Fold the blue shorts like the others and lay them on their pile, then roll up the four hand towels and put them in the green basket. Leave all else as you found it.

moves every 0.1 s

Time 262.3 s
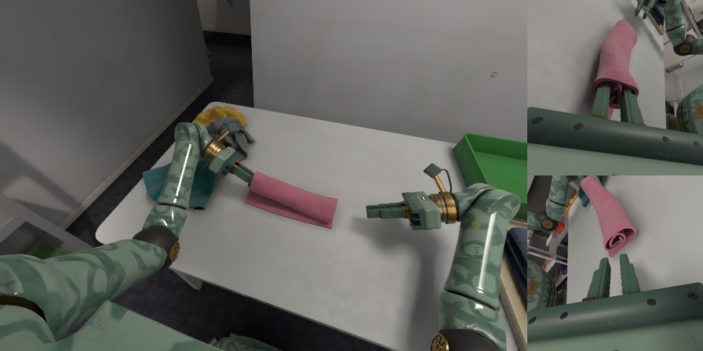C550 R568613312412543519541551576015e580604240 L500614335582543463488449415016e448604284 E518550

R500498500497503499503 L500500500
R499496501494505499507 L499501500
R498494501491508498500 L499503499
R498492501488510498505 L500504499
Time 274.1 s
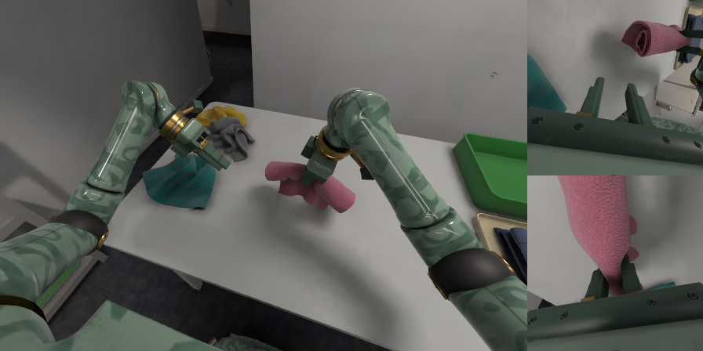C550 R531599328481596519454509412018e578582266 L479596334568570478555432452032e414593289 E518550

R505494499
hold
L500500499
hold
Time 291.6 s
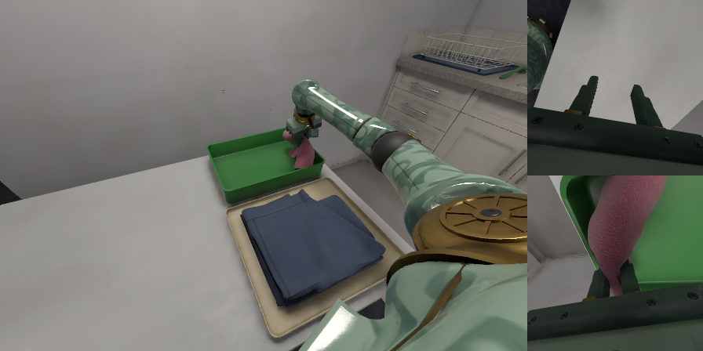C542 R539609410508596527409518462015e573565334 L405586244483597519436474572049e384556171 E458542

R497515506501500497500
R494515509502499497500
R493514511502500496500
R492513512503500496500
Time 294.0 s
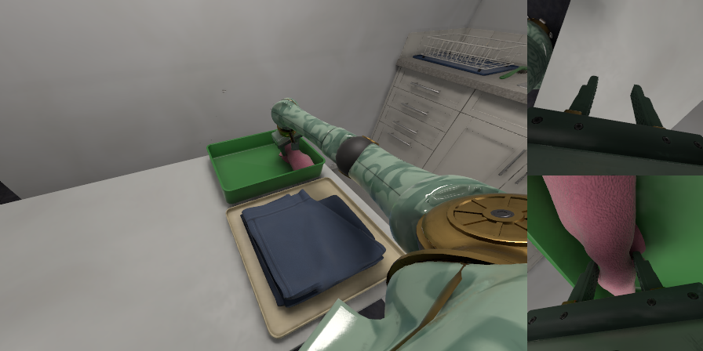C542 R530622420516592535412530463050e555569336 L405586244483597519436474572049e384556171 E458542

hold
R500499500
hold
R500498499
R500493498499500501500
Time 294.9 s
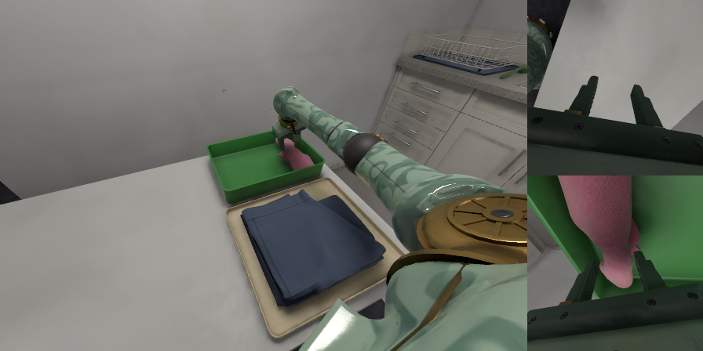C542 R529612417512594533411525462055e559567336 L405586244483597519436474572049e384556171 E458542

R495472488498500504500
R494473487498500504500
R493473486498500504500
R491474485498501504500
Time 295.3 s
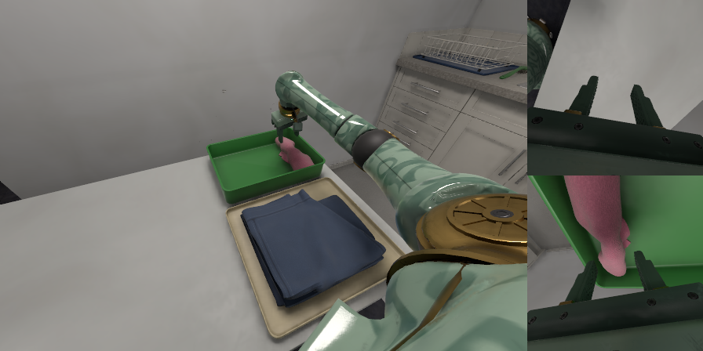C542 R526600411506595531409518462055e563565336 L405586244483597519436475572049e384556171 E458542

R491475484497501504500
R493480486498500503500
R495486490499500502500
R498493494499500501500
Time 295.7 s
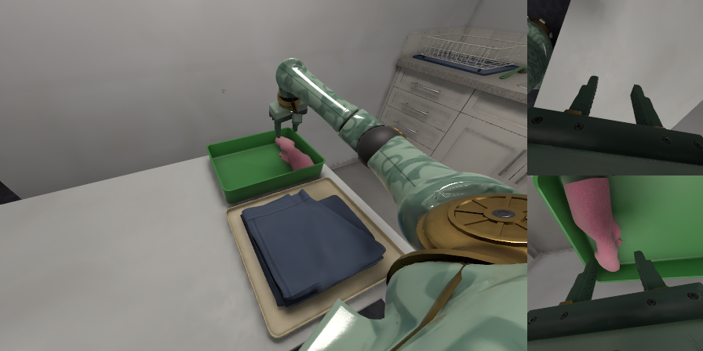C542 R523593406503595530409514462055e565563336 L405586244483597519436474572049e384556171 E458542

R499498498
hold
hold
R505503503500500501500
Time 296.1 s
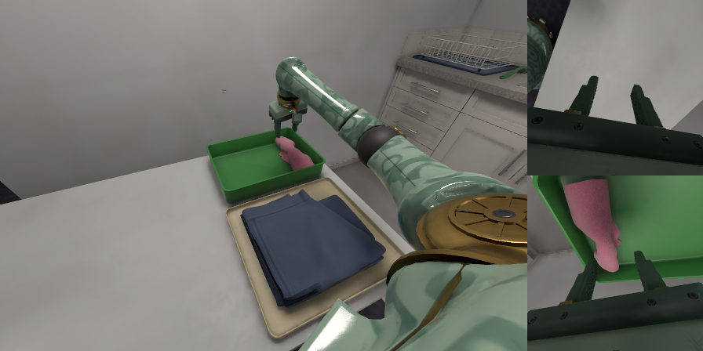C542 R523593406502596529409514462055e565563336 L405586244483597519436474572049e384556171 E458542

R510508506499500502504
R515515509499500503500
R517520511499500504500
R517522512499500505500
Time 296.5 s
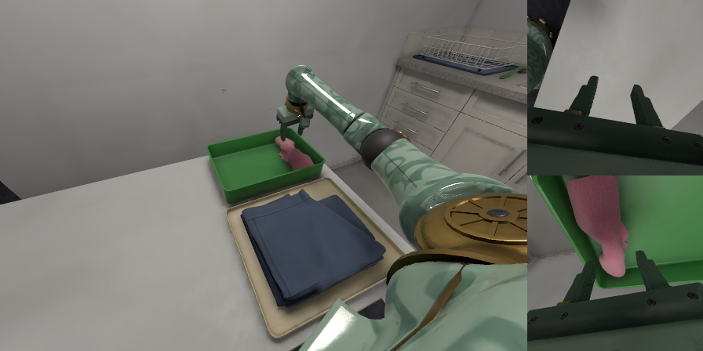C542 R529600410498596527408509461059e568564336 L405586244483597519436474572049e384556171 E458542

R513523511499500505504
R508524510500500504500
R503525509501500503500
R500526508
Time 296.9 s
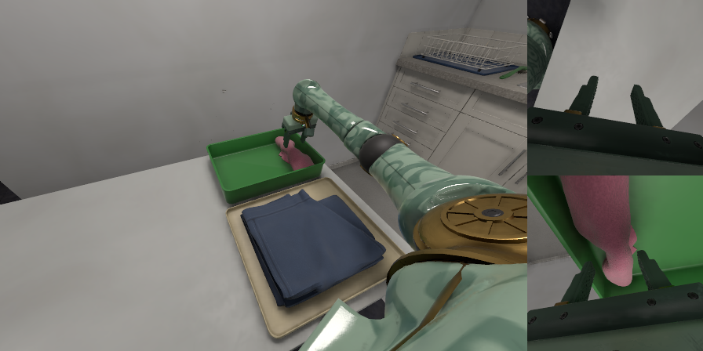C542 R532611415492596527408503461063e567567335 L405586244483597519436474572049e384556171 E458542

R499527508
R499528507
R499528506501500500500
R498523505
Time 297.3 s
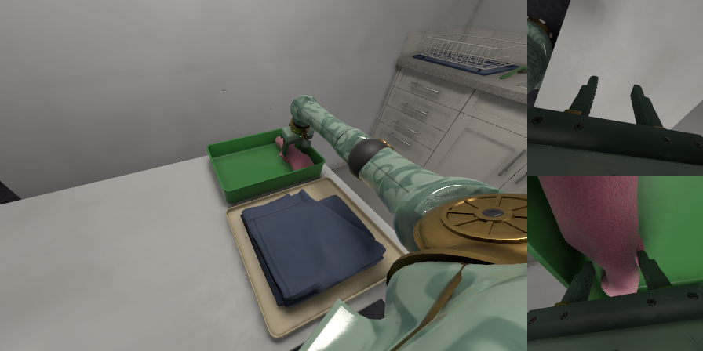C542 R532623418492596527408503462063e562570335 L405586244483597519436474572049e384556171 E458542

R498516503
R499507501501500500500
R500502500
hold
hold
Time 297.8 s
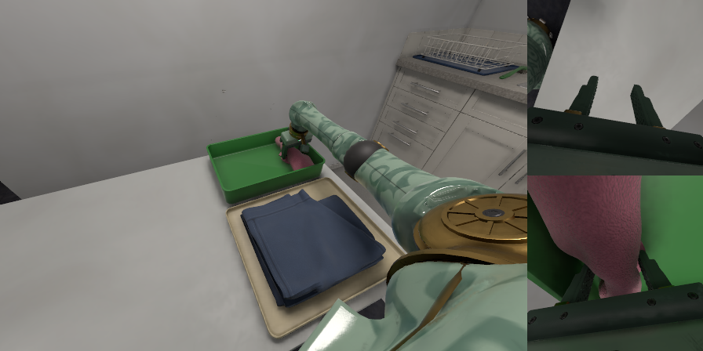C542 R531626419492596528408504462063e559571335 L405586244483597519436474572049e384556171 E458542

R500499500500500500490
R500499500500500500490
R500499499500500500490
hold
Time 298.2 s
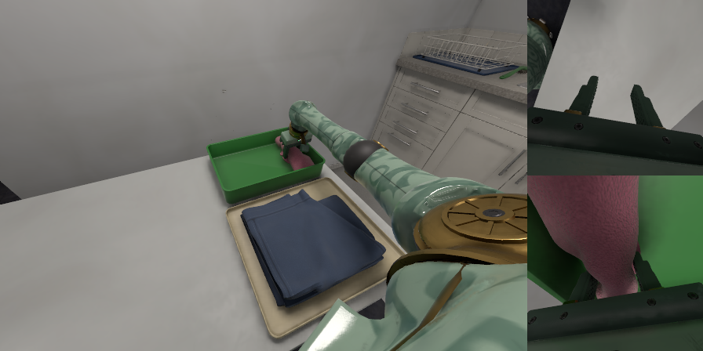C542 R531626419492596528408504462048e559571335 L405586244483597519436474572049e384556171 E458542

hold
hold
R500500500500500500490
R500500500500500500490
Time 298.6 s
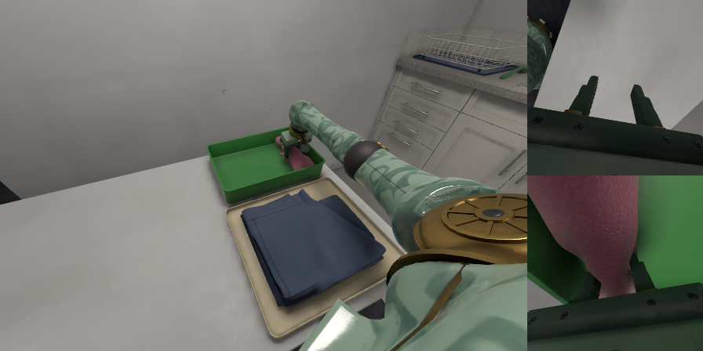C542 R531626419492596528408504462038e559571335 L405586244483597519436474572049e384556171 E458542

R500499500500500500497
hold
hold
hold
R500500499501500501490
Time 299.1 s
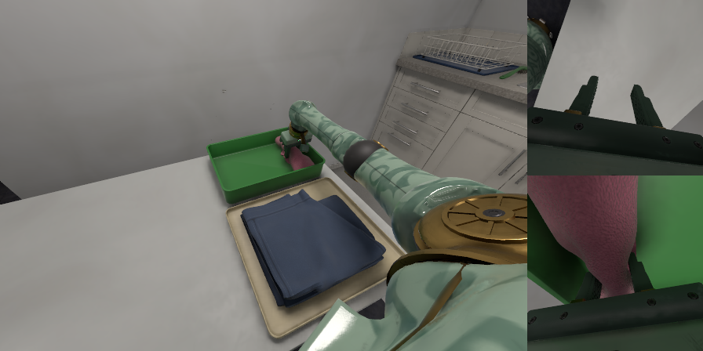C542 R531626419492596528408504462035e559570335 L405586244483597519436474572049e384556171 E458542

hold
R501500500500500500497
hold
R500500500500500500490
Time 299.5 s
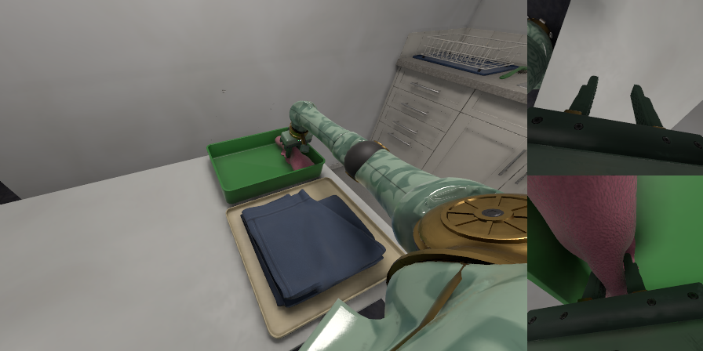C542 R531626419492596528408503462024e560571335 L405586244483597519436474572049e384556171 E458542

R500499500500500500490
hold
hold
R500500499500500500493
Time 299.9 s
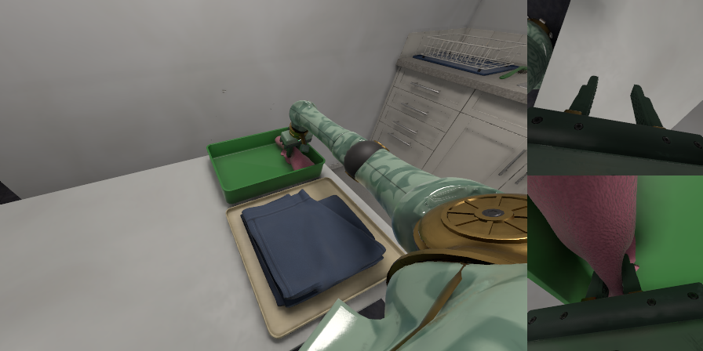C542 R531626419492596528408503462015e560571335 L405586244483597519436474572049e384556171 E458542

hold
R501500500
hold
hold
hold
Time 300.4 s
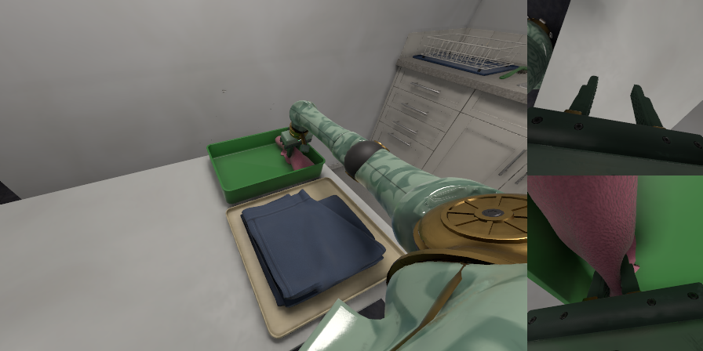C542 R531626419492596528408503462015e560571335 L405586244483597519436474572049e384556171 E458542

R500491500
R499481499
R499469498
R498461497
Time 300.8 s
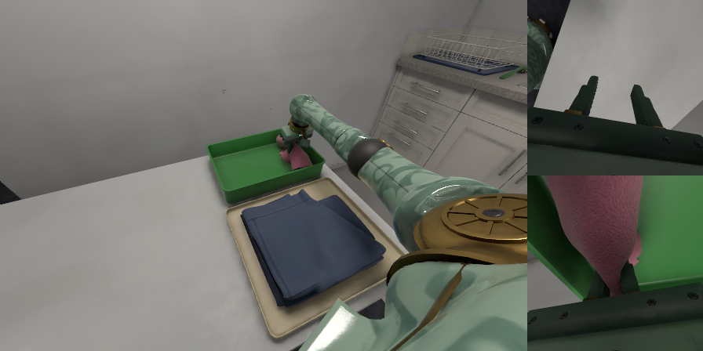C542 R531619418492596528408504462014e562569335 L405586244483597519436474572049e384556171 E458542

R496457496500498500500e509485504
R494456494500497499500e507485503
R491455490500497499500e505486503
R487455486500497499500
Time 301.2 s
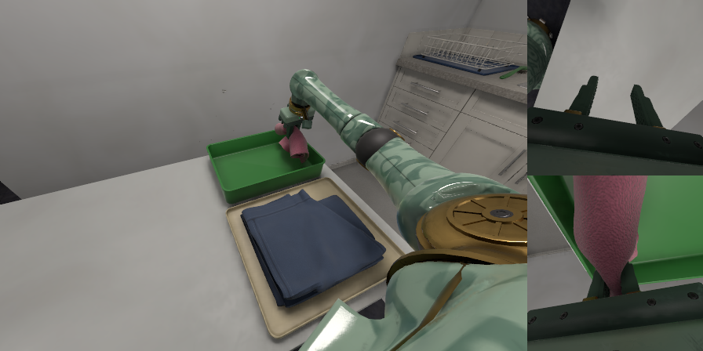C542 R529600416492595529409505459014e565563336 L405586244483597519436474572049e384556171 E458542

R485460483500496499500
R484468481500495499500
R483479479500493499500
R482488478500491499500
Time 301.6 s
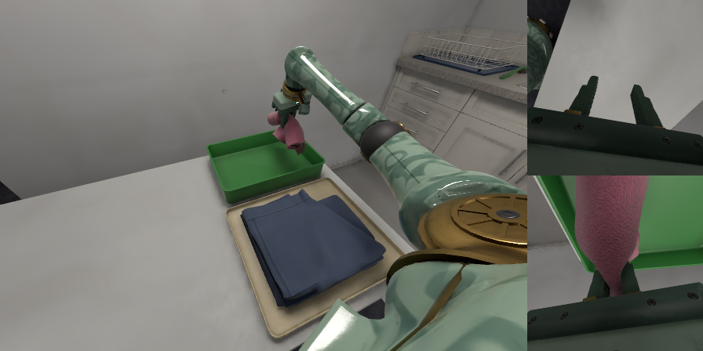C542 R522587408492595529412507452014e567560337 L405587244483597519436475572049e384556171 E458542

R481493475500489499500
R480494471500487500500
R478494467499487500500
R477495465499487500500
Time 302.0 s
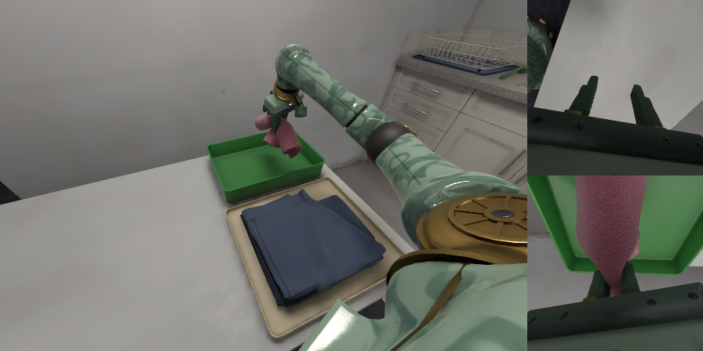C542 R513584396488595529422509438014e570561336 L405586244483597519436474572049e384556171 E458542

R476496463499487500500
R476497461499487500500
R476496460500487500500
R475497459500487500500
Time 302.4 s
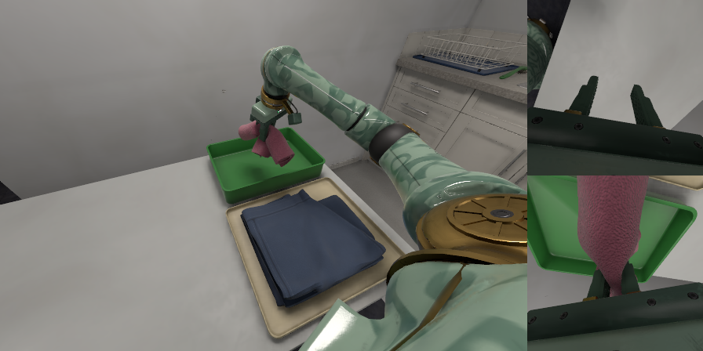C542 R503583380483595527434510425014e571561336 L405587244483597519436475572049e384556171 E458542

R475497458499487500500
R475498457499487500500e490503502
R475498457500487500500e487504502
R475499458500487500500e485503502
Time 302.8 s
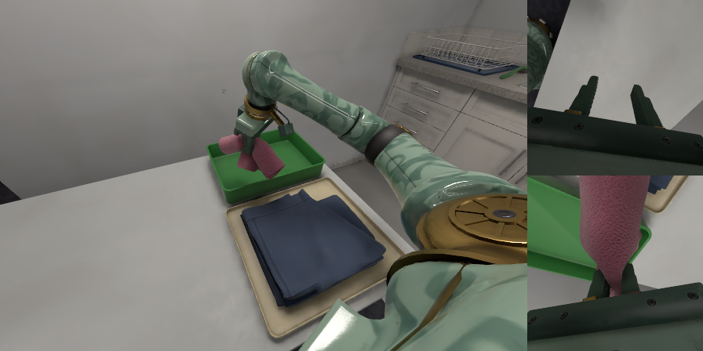C542 R493582362479595524449510415014e568562336 L405586244483597519436474572049e384556171 E458542

R476498459499487500500e483501503
R477499461499487499500
R477500462499486500500
R478500462499486500500
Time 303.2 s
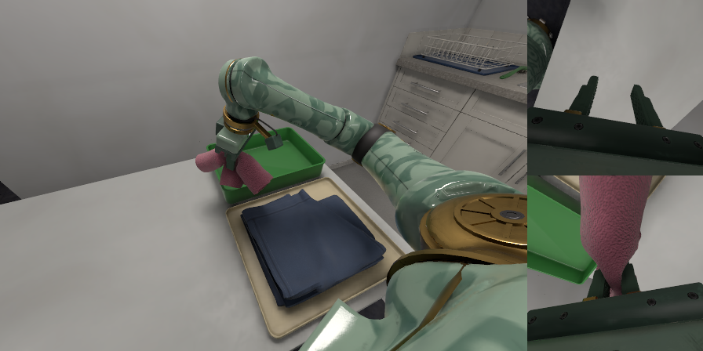C542 R482582346476595519466510406014e560562337 L405586244483597519436474572049e384556171 E458542

R479501462500486500500
R479502462500486501500e477508499
R479504463499485501500e475510497
R479505463499485500500e474509497
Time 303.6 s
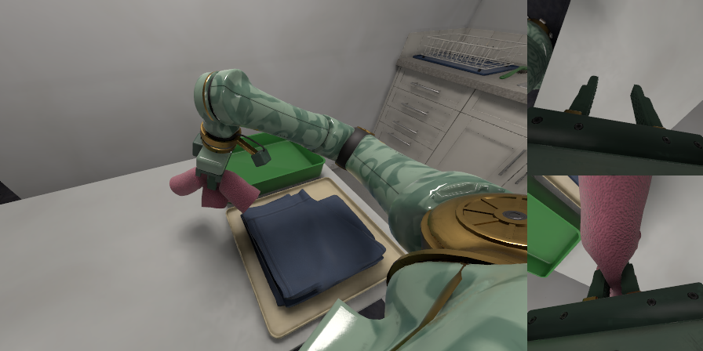C542 R473583330472595514486510401014e551565337 L405586244483597519436474572049e384556171 E458542

R479505462499486500500e473508496
R479506462499486500500e473509494
R480507463499486500500e473510493
R480507462499486501500e472511491
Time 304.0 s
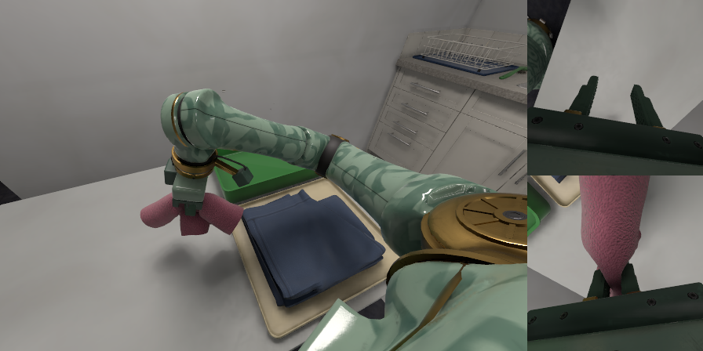C542 R464586314471595507507509401014e538568335 L405587244483597519436475572049e384556171 E458542

R480508462499486501500e472512489
R480508462500486501500e471512487
R481510462500485500500e471514485
R481510464499486500500e473514483
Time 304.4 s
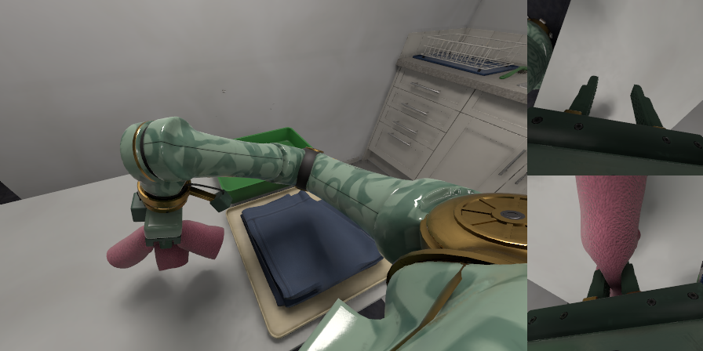C542 R455590298470595501527509404014e526573330 L405586244483597519436474572049e384556171 E458542

R485508471499489500500e479511485
R490504480500493501500
R496502489500496501500
hold
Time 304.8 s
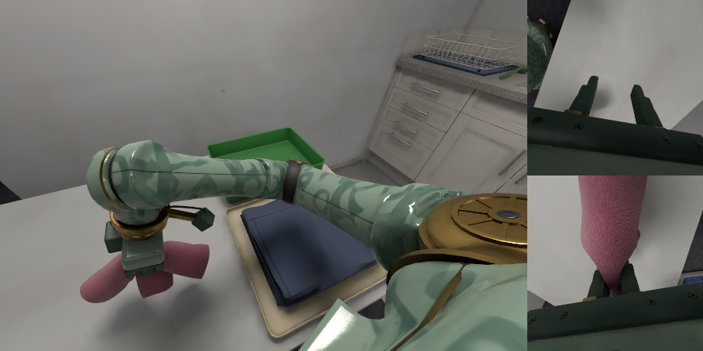C542 R450593289470595497538509408014e519577325 L405587244483597519436474572049e384556171 E458542

hold
hold
hold
hold
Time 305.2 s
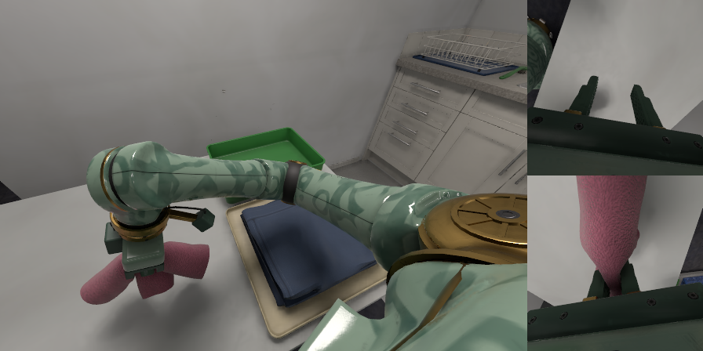C542 R450593289470595496538509408014e519577325 L405587244483597519436474572049e384556171 E458542

hold
E503501
E521508
E551521
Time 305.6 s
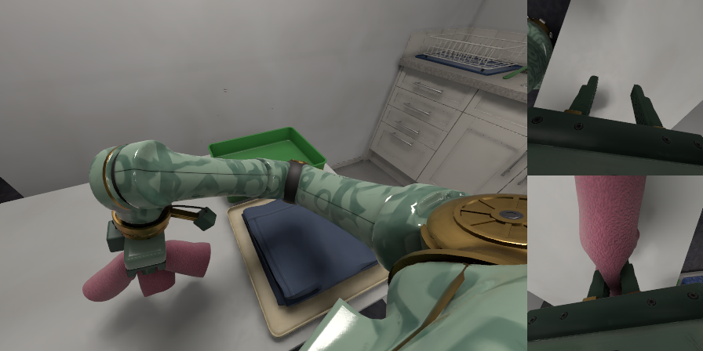C542 R451593290470595497536509407014e521577325 L405586246483597519437474573049e383556174 E459543

E583534
E603543
E605543
E586535
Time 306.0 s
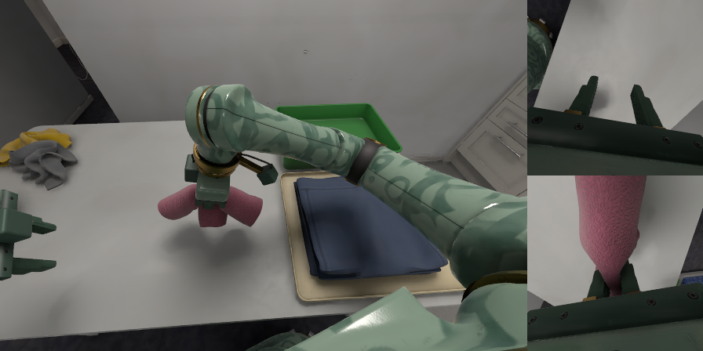C551 R479589306471595508499509400014e557573313 L420583282492597524469474592049e372552224 E481552

E554522
hold
hold
hold
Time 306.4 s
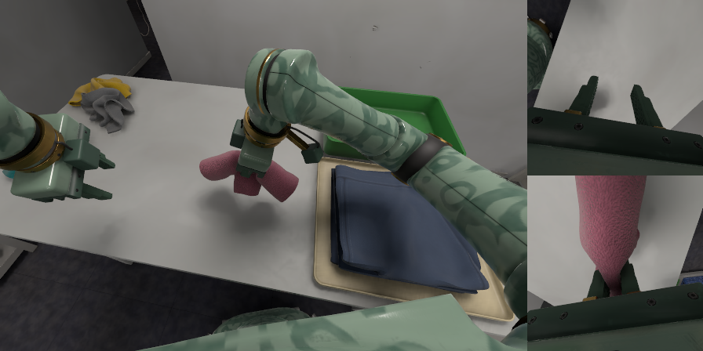C556 R494587310473595514481509402014e572571302 L432581298496597525486474596049e374551249 E492556

hold
hold
hold
R500505502502499500500
R501512505504499499500
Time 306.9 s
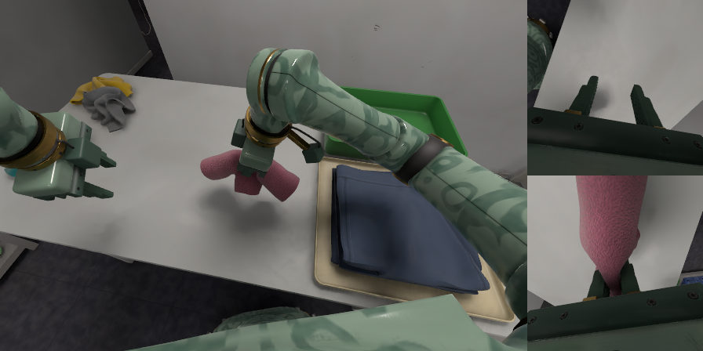C556 R494588311473595515481510402014e572572302 L432581298497597525487474596049e374551250 E492556

R502518509506500498500
R503520513509500498500e499523486
R504519518510499499500e498525483
R505517522510499498500e499523484
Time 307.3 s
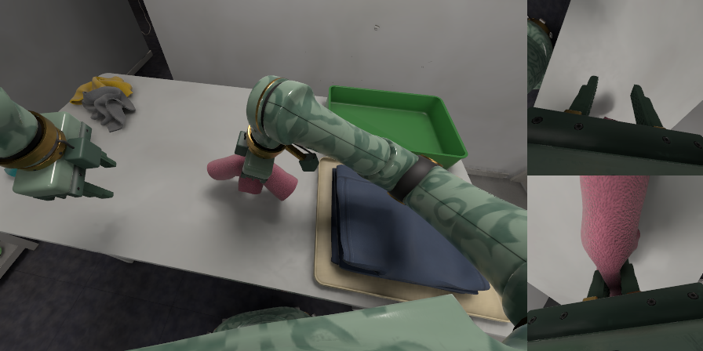C556 R496596317475594525482520404014e572581296 L432581298497597525487474596049e374551250 E492556

R505516524511500498500
R505516525512500498500
R506515526512500498500
R506515526513500498500
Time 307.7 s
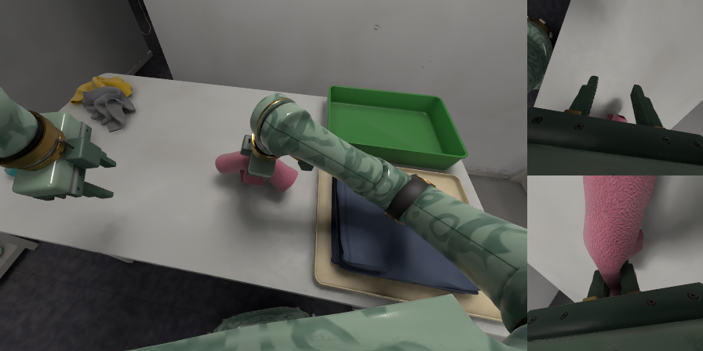C556 R498603328478590538483535408014e572588291 L432581298497597525487474596049e374551250 E492556

R504517520514500498500
R503520513515500497500
R502522507516500497500
R501523502515500498500
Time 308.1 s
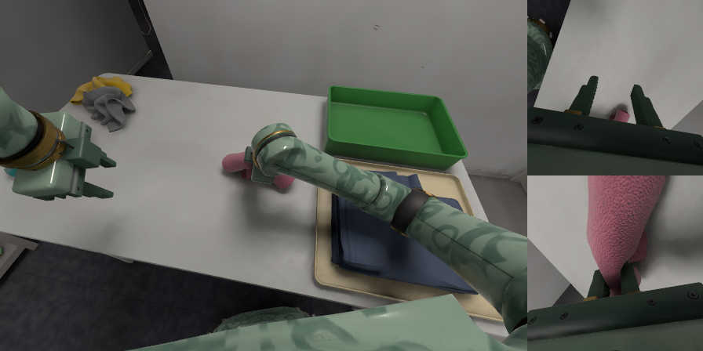C556 R499612334482581556484554417014e575592286 L432581298497597525487474596049e374551250 E492556

R500518497512500498500
R500512495508499499500
R499505496504499500500
R500502498
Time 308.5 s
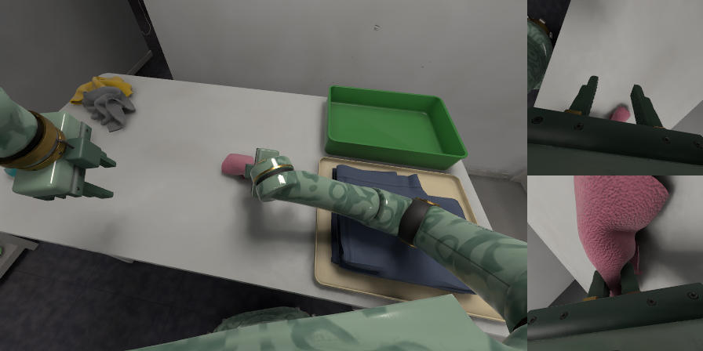C556 R499618333483574566486564424014e577595283 L432581298497597525487474596049e374551250 E492556

hold
hold
R500498500500501500510
R500497499500501500523
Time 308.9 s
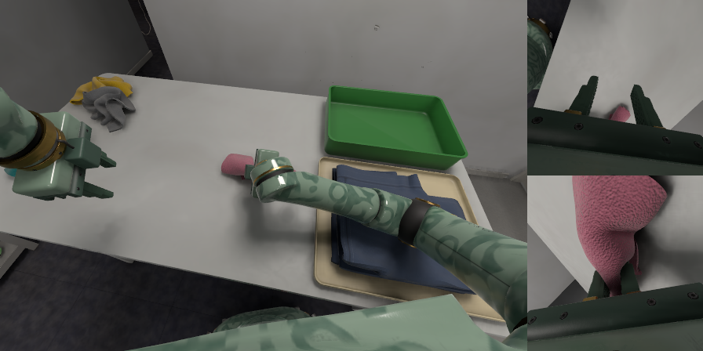C556 R499618333483574566485564424024e577595283 L432581298497597525487474596049e374551250 E492556

R500495498499501500500
R500494497498500500508
R500494496498500500500
R500495496498500501504
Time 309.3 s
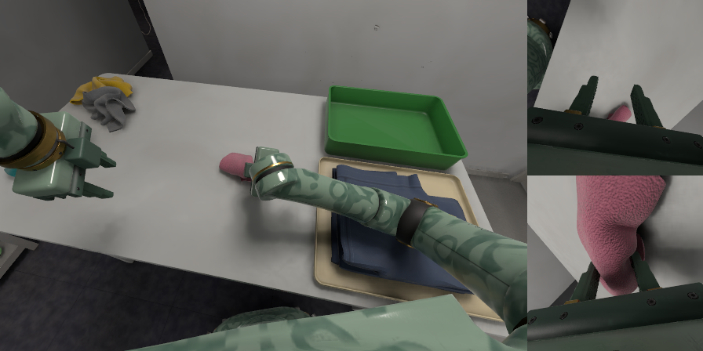C556 R499616332483575564485562423045e576595282 L432581298497597525487474596049e374551250 E492556

R501496497
R501497498499500500500
hold
hold
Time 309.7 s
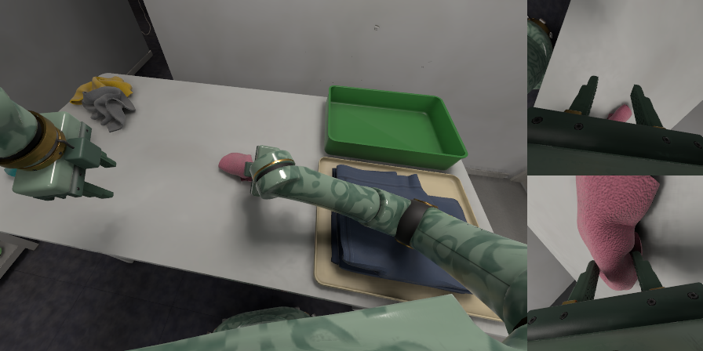C556 R499615331483576563485561422049e576595282 L432581298497597525487474596049e374551250 E492556

hold
R500496497498500500503 L504501505499503500504
R499492494496500500509 L509503511498507500510
R501489492494501500500 L514506518497512500500
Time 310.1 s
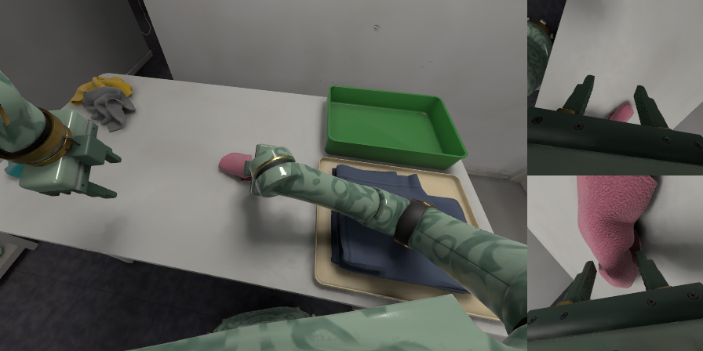C556 R499613330483578560485558420058e575595282 L434581300498597524491476597059e376552252 E492556

R503486491493501500507 L518508523497515500506
R504484491492501500500 L521508525496516500500
R506485492491501500508 L523508525496516500508
R509485493488501500500e494495506 L524509525496511499500
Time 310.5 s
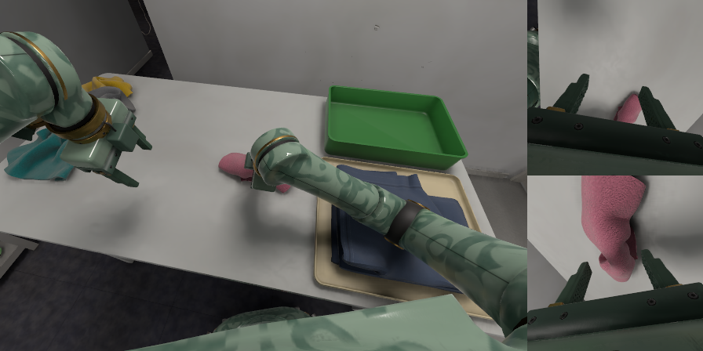C556 R501607326483584551483549414073e572596282 L442585311503598517514482597073e384557263 E492556

R513485493486502499508e500486516 L525509525496506498508
R516484495484502498500e511474525 L527509524496503498500
R520484497483501498508e522463531 L529510523495501498509
R525484499482501498500e531455530 L531510523495500497500
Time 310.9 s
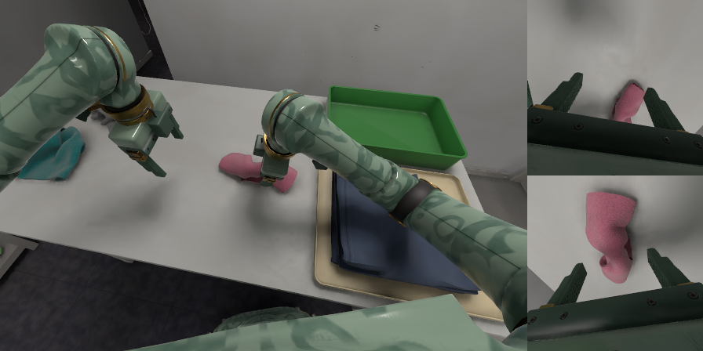C556 R507601324485594532483529406089e576586292 L454590321506599509519489598090e397561274 E492556

R528484499483502498504e531458523 L531510522496500497504
R524486500486502498500 L525508517497500498500
R518490500490501499500 L518505511498500499500
R510494500495501500500 L509502505
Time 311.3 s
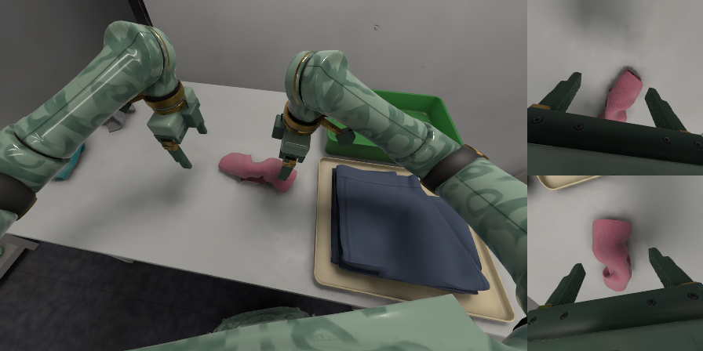C556 R517595324488598513481510402093e586573298 L464593328509600503520495598094e408562281 E492556

R503497500498501500500
hold
L500499500
R500501499500500500497 L501500501
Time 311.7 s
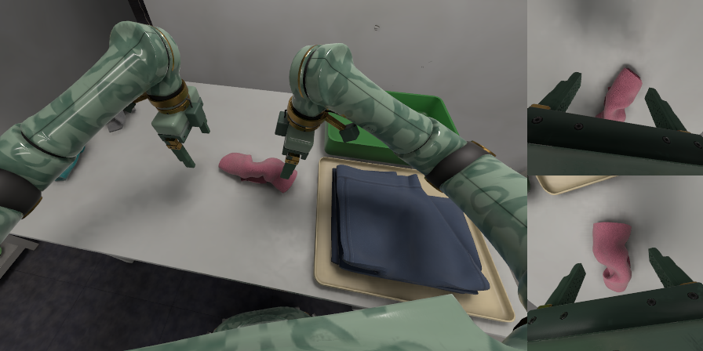C556 R517595324488599511481508402093e587572299 L465593329509600504520495598094e409563281 E492556

R500503500499502499500 L506503504500502500500e509505503
R500506501498504498493 L511506507499505501497e517507506
R499511502497507496500 L517511511499508503500
R499514502496509496493 L521515514500510504500
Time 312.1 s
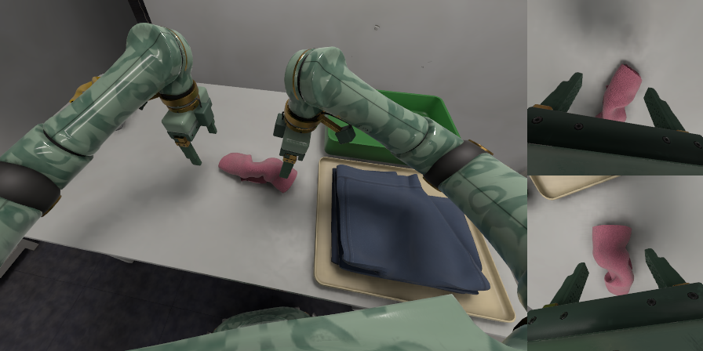C556 R517597324491599509475506403083e585571299 L469596332508600502526496596091e415565284 E492556

R499516502495510496500 L521519514500511504500
R499518501495510496494 L518520512500511504500
R499519500496509496500 L513521508500510504500
R499520500496508496500e492509497 L510523506500509503500
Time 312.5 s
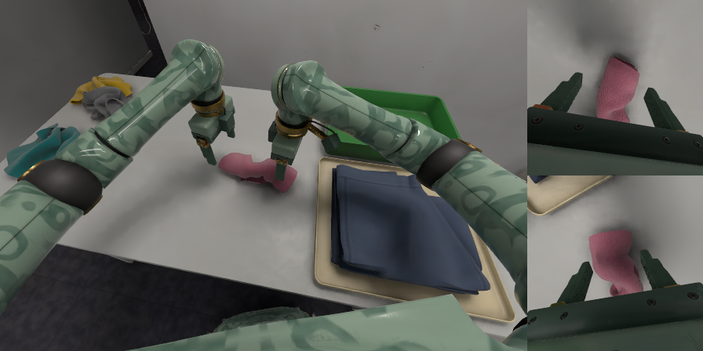C556 R517605325498600502462501408070e582572300 L477605337502600500541499591091e428568286 E492556

R499522499498506498500e492515493 L507525504500507502500
R499523499e495518490 L506527502500505501500
R500525499500501500500e496519488 L504528502501504500500
R499525499500502500500e495519487 L503529501501503500500
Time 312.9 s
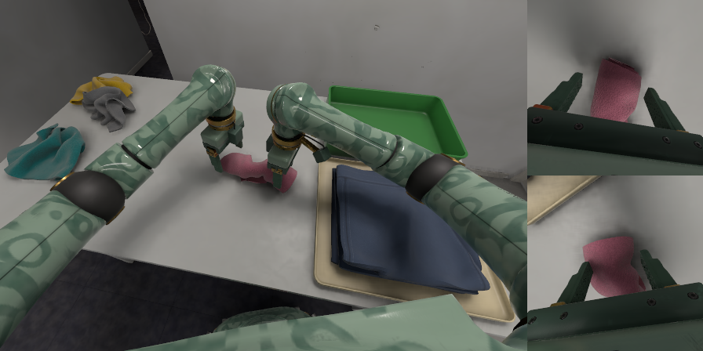C556 R516616325500600499456500410070e580579296 L480616339500600499549500587091e434574284 E492556

R499520499e496516489 L502525500501502500500
R500514499 L501518500501502500500
R500507500 L500508500
R500502500
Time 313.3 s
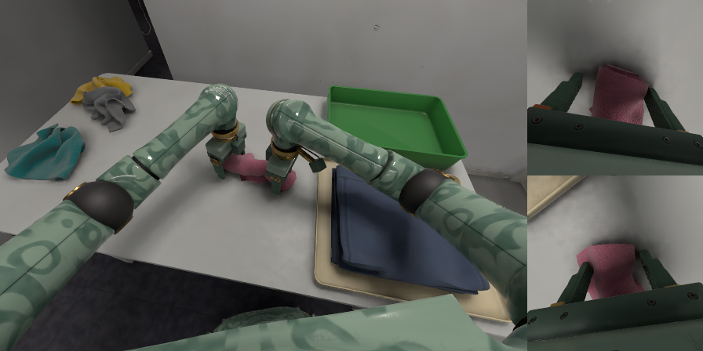C556 R516622325500600499455500411070e578584293 L480624339500600500551500586091e436578282 E492556

L500500499
R500500499
hold
R500500499500500500491 L500499500500500500486
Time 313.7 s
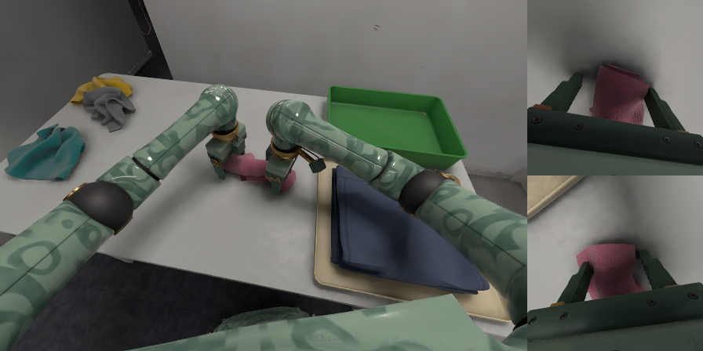C556 R516622325500600500455500411070e578584293 L480625339500600500551500586091e436578282 E492556

L501499501
R500500500500500500490 L503499501500500500487
R500500500500500500490 L503500501
R500499500500500500492 L503500501500500500490
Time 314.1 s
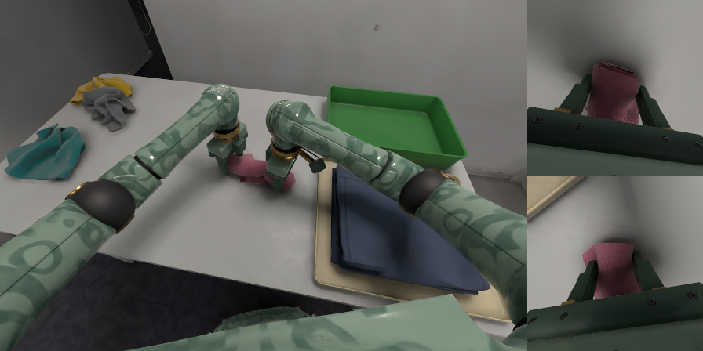C556 R516623325500600500455500411051e578584293 L481625340500600500551500586064e437577282 E492556

L503499502500500500490
R500500499 L503499502500500500497
hold
hold
